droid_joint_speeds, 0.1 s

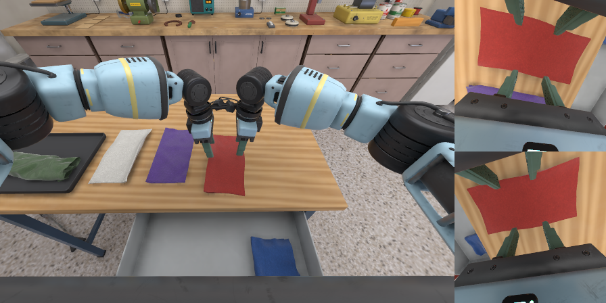R joints 106 16 -87 75 88 -84 -31, 563 -41 940, 0 12 -99, 100 -1 0, 50. L joints 120 17 -109 78 106 -69 -34, 557 54 937, -1 -13 -99, -100 1 0, 50. Torso joints 445. Base. Head 0 49. Camera 170 0 1356, 66 0 -75, 0 -100 0

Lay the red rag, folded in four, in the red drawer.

[-0.12, 0.00, -0.03, -0.01, -0.09, 0.09, 0.00, 0.55, -0.13, -0.04, -0.02, -0.06, -0.09, 0.08, 0.00, 0.55, 0.000, 0.000, 0.000, 0.00, 0.00, 0.00]
